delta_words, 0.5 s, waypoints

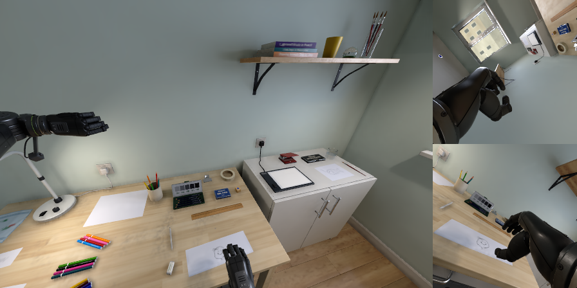R 45 640 254, -13 81 57, -18 -59 79, 50, tips 15 14 125, 21 79 126, 4 80 125, -13 80 121, -28 81 109. L -426 198 518, 35 13 93, -93 -5 35, 6, tips 17 -32 106, 18 -62 108, 7 -43 74, -10 -40 66, -21 -39 60. Camera 759, 0 48 88, 100 0 0

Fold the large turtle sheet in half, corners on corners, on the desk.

done
